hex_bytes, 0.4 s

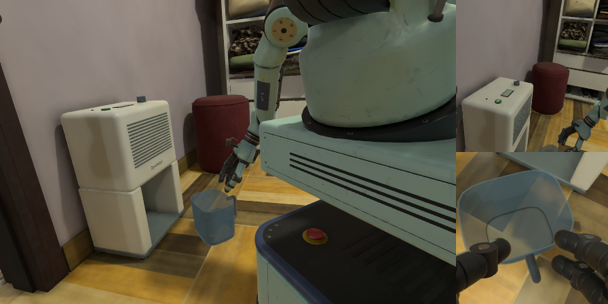R -30 393 853, -54 84 -9, -17 -1 99, 45, tips 0 -34 177, 15 33 178, -15 33 178. L -256 -133 402, 0 7 100, 99 -16 2, 152, tips 0 92 177, 15 -91 178, -15 -91 178. Camera 579, -2 30 95, 100 7 0

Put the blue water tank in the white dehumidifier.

6E98737569CD80A51CB53800800800800800800800800800800800800800800800000800800800800800800800800800
